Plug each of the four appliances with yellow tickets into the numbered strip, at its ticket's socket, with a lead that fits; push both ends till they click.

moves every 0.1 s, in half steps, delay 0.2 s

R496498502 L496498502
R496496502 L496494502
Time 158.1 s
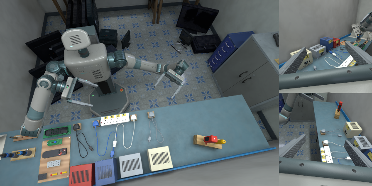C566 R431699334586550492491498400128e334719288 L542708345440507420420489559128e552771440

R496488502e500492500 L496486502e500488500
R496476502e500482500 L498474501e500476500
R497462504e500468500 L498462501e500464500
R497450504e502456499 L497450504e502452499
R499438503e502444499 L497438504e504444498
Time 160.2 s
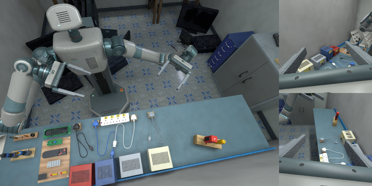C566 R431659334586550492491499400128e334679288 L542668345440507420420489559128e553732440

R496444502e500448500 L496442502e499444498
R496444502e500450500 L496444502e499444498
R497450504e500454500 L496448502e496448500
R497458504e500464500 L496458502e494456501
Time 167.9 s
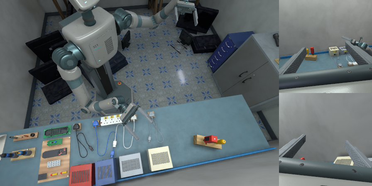C566 R506710276559495419432551447128e397762340 L580654450497507400401489502128e534717533

R370664457525546563500e484514545
R370646472525542559500e488512541
R375628483524540555500e494510538
R383612495524536551500e499510536
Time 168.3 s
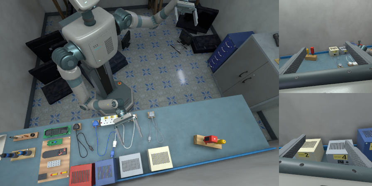C566 R484741267529526408406523477128e393765347 L580654450497507400401489502128e534717533

R391596502522532547500e504508533
R403582510521528541500e505508531
R414566514519524535500e508506527
R427554514516522530500e508504523
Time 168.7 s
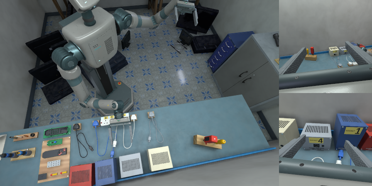C566 R469755267507540409400502493128e392766353 L580654450497507400401489502128e534717533

R439544515514518525500e508504518
R451532514511514519500e507502515
R465522510509510514500e505502511
R477512507
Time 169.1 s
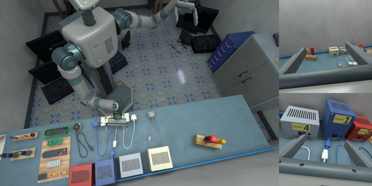C566 R458763269491547412401487503128e392767356 L580654450497507400401489502128e534717533

hold
R494502501
hold
hold
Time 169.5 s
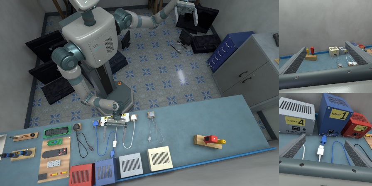C566 R456765270487548414402483506128e392767357 L580654450497507400401489502128e534717533

hold
hold
hold
R496498500
hold
R496498500501500502500
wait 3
R497508499500500500460
